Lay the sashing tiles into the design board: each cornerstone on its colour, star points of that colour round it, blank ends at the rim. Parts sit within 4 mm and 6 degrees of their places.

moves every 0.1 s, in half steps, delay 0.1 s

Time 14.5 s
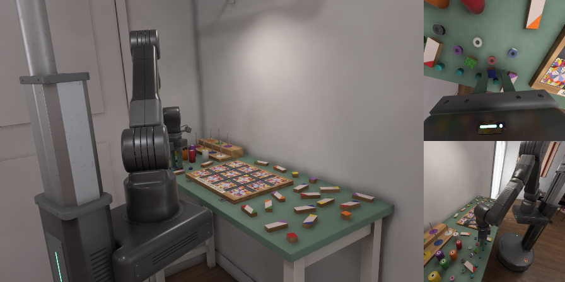C514 R455614604500600501580501441029e445484546

R502512497
hold
hold
R502512497
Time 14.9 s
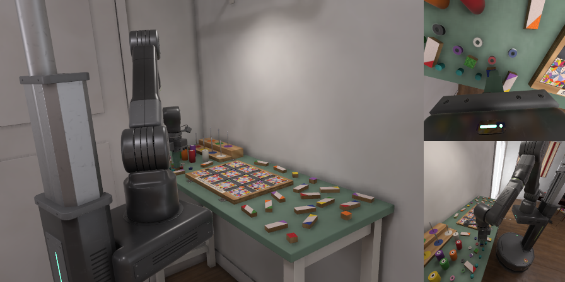C514 R455614604500600500580500441000e445484546

R502502497
R503488495
R513462494500502500500
R527438490500506500500
R551438481500510500500
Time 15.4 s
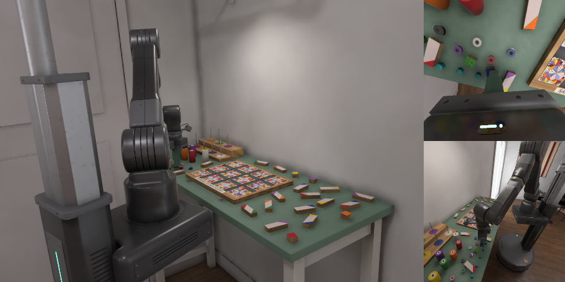C514 R457609604500600500580500440000e447480542

R574454474500512500500
R596474466500516500500
R610490463500520500500
R617502462500522500500
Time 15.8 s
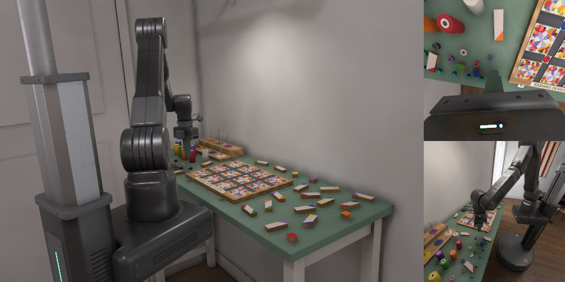C514 R474601598500600500573500432000e458475537

R617508462500520500500
R617518460501520498500
R614524460501520498500
R602528465498518499500
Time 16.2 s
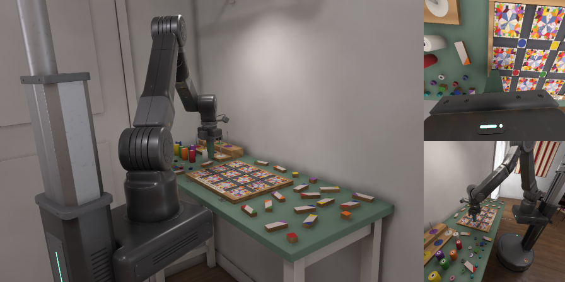C514 R500604591499600500561501421000e473477537

R584528471498516499500
R559522479501510498500
R536512486501506498500
R516504493
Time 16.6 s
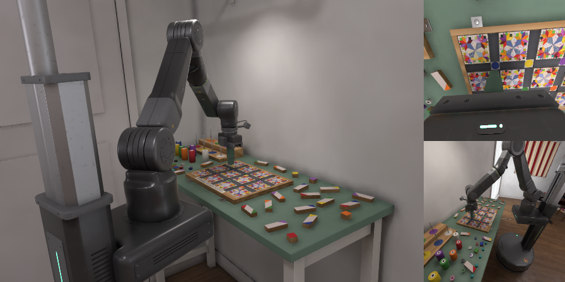C514 R517609586499600500553500415000e482480537

hold
hold
hold
hold
R487488502500498500534
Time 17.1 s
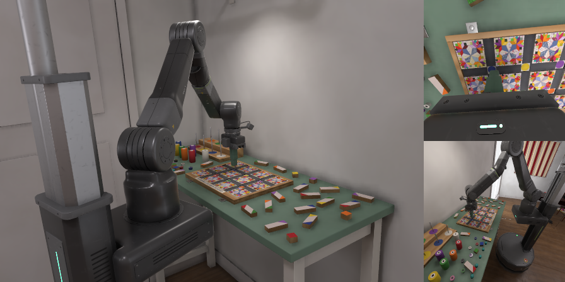C514 R518610586500600500552500415000e482480538

R471474506500496500500
R447452515500492500500
R426440524500486500531
R403444531500482500500
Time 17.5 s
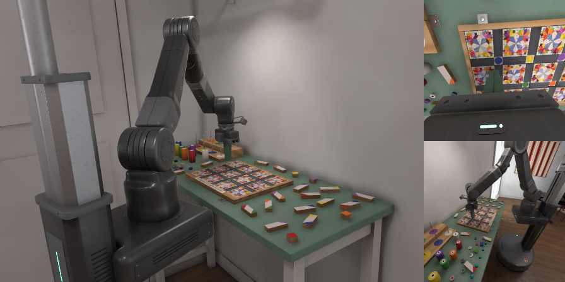C514 R507601589500600500558500418021e474475534

R388460536500480500500
R382484539502478501500
R382506539502478501500
R383526538499478502500
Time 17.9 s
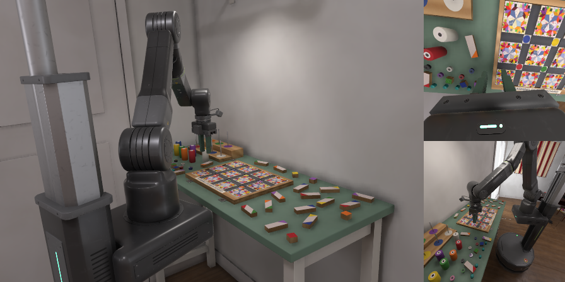C514 R482597597500600500570500429031e460473535

R385540537499480502500
R397550532502482501500
R415550526502484501500
R441538517502488501500
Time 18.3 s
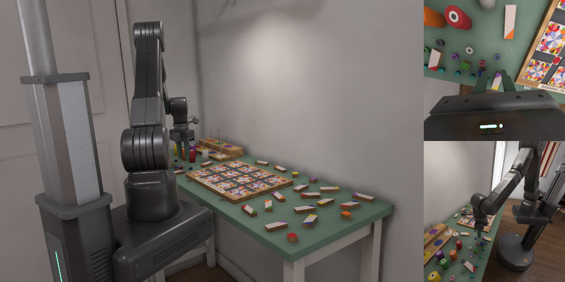C514 R459607604500600500579500439031e448480543

R464522509502494501500
R485508503
hold
R499498497
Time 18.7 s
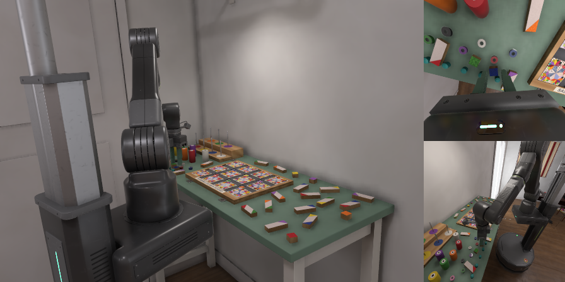C514 R455610606500600500581500441031e445482544

hold
hold
R501498498
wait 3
R499518497
R501534498
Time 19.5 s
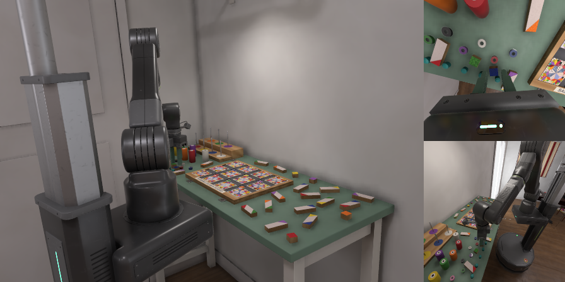C514 R455612606500600500581500441031e445483545

R501528498
R501510498500500500469
hold
hold
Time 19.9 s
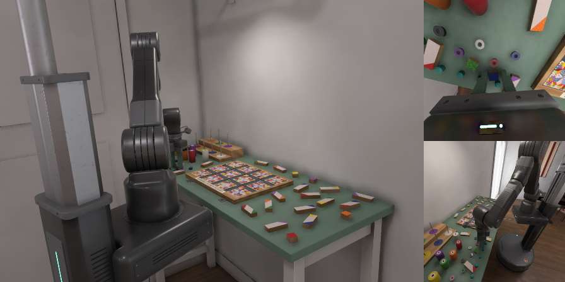C514 R455616606500600500581500441031e445486547

hold
hold
hold
hold
R499488497
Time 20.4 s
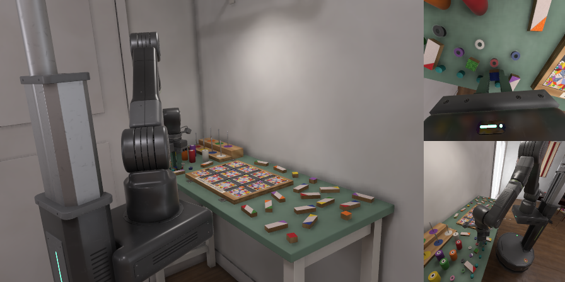C514 R455616606500600500581500441021e445486547

R502474497
R511454493500502500500
R527440490500506500500
R551440484500510500500
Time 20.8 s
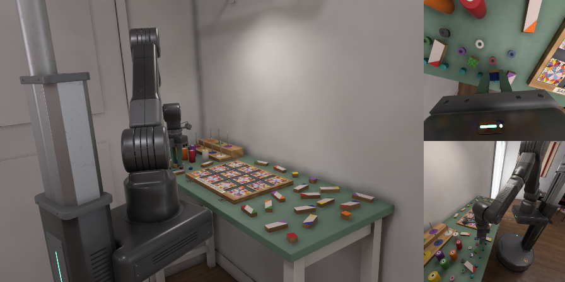C514 R457607605500600500580500440021e447480543

R575454475500514500500
R596474466500516500500
R610492463500520500500
R617502462500522500500
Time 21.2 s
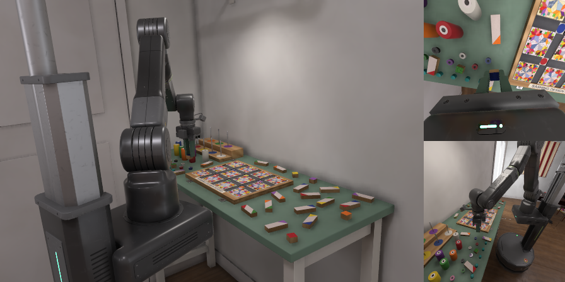C514 R477601599499600500572501430021e458475538

R618508461498520499500
R618516461499520497500
R616524461501520498500
R602528465500518500500
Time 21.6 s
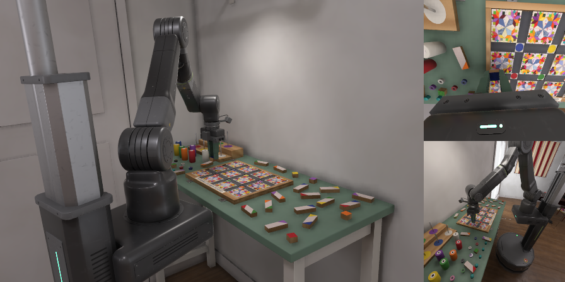C514 R503605592499600500560500420021e472477537

R584528471500516500500
R559520479501512498500
R536512486501506498500
R516504493
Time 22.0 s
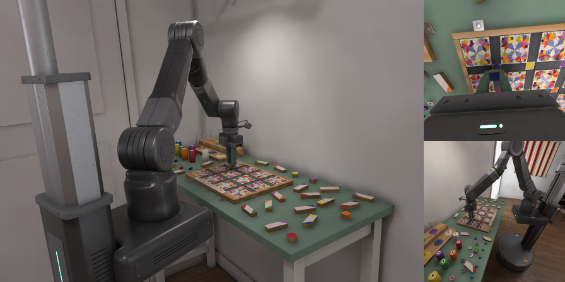C514 R517610587499600500553500415021e481481538

hold
hold
hold
R499498497500502500500
hold
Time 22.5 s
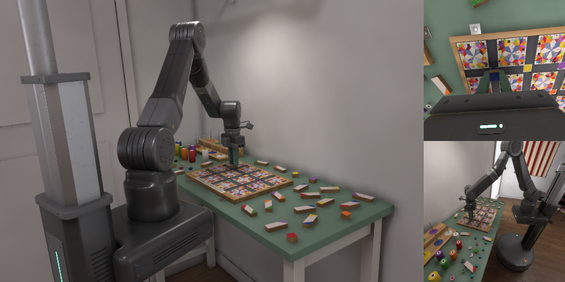C514 R518610587500600500553500415021e482481538

R499498497500500500500
hold
hold
R500506500
R500512500
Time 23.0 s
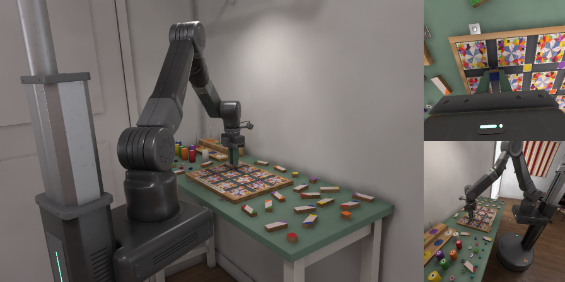C514 R518610587500600500552500415021e482481539

R501514498
R499512497501500498500
R499510497
R499508497
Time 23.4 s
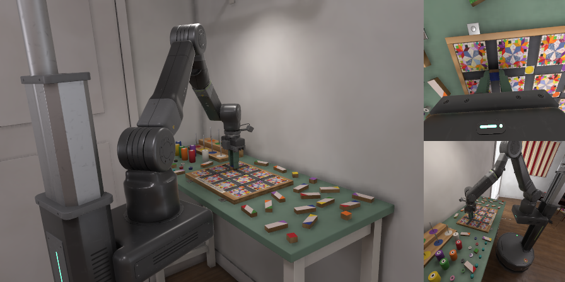C514 R518613587500600500552500415021e482483540

hold
hold
R499500497500500500513
hold
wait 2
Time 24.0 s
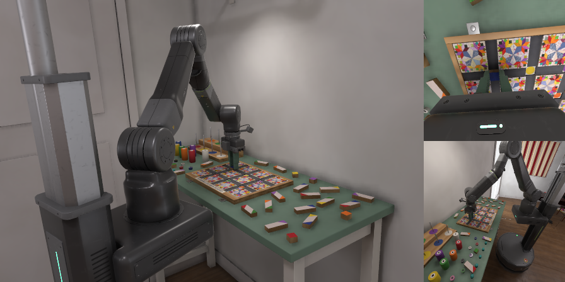C514 R518614587500600500552500415022e482483540

hold
hold
R501496498
R504486498
R509476496500504500500
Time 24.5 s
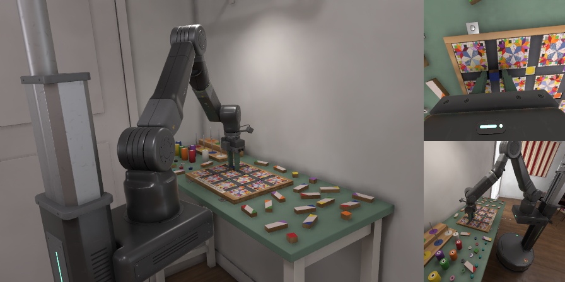C514 R518614587500600500552500415034e482483540

R527472486501510498500
R550474474502516497500
R581484462504524493500
R602494453503532490500
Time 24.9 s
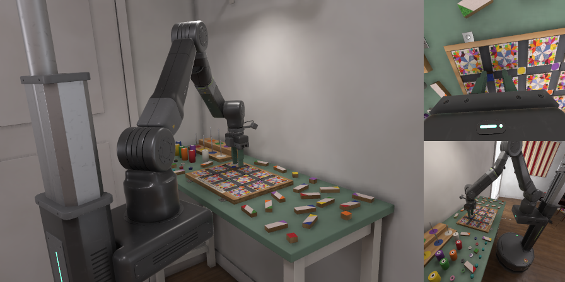C514 R526608584502600501544500410034e487480535

R615500447503536490500
R620498446503538490500
R621498444502538489500
R619500445500536488500
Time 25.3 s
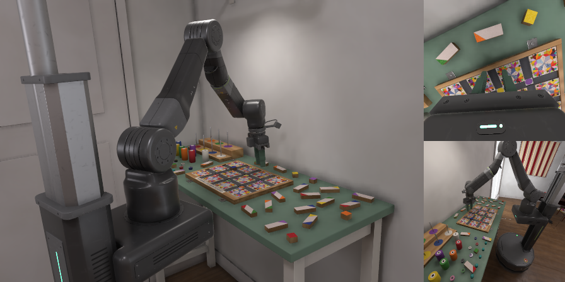C514 R551608573509600502518500402034e500482530

R606506451499534490500
R589508460501528491500
R561506471500520493500
R536504482500512496500
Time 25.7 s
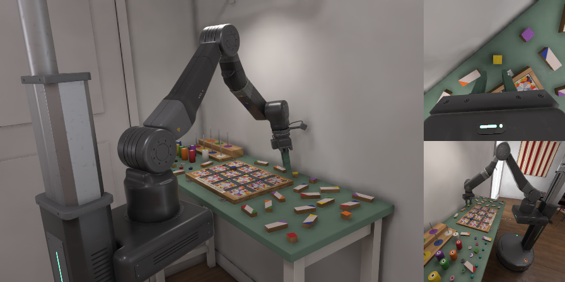C514 R573610564516599499495500400034e510487527

R516502493
hold
hold
hold
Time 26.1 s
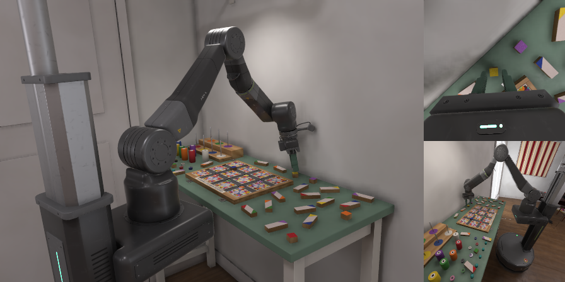C514 R577610563517599499492500400034e511488527

hold
hold
R496498500
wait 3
R500518500
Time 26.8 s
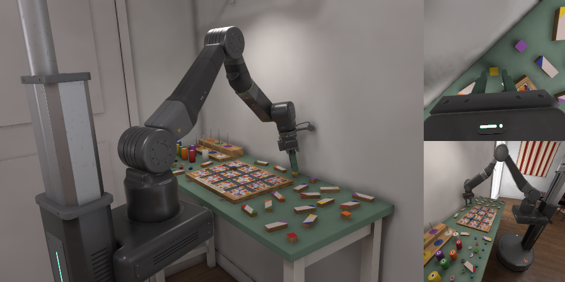C514 R576610563517599499492500400034e511488527

R500536500
R499530497
R499510497500500500466
R498500499
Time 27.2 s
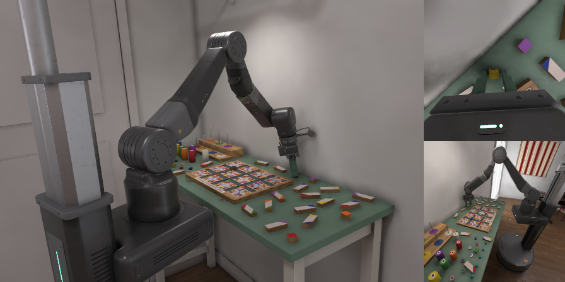C514 R576616563517599498492500400034e513491529

hold
hold
hold
hold
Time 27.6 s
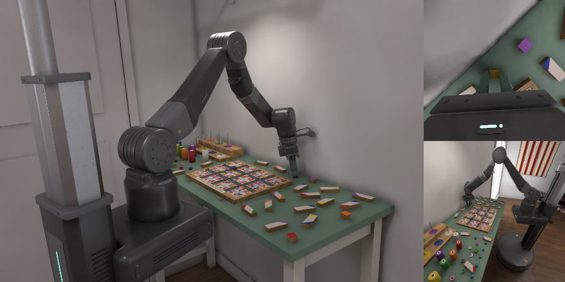C514 R576616563517599498492500400021e513491529

R497496498
R486488501500496500500
R470476503500490500500
R442464508501478498500
R415460510500468500500
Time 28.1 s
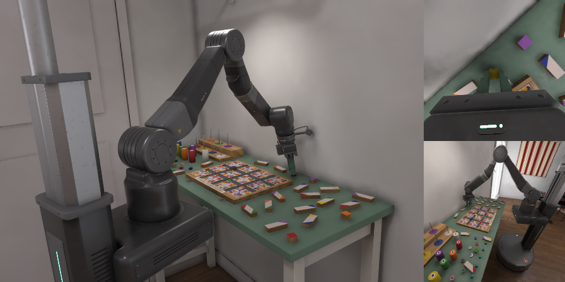C514 R570611564517599500500500400021e508486528

R391470512500460500500
R377486516500454500500
R374498516500452500500
R381502516499456502500
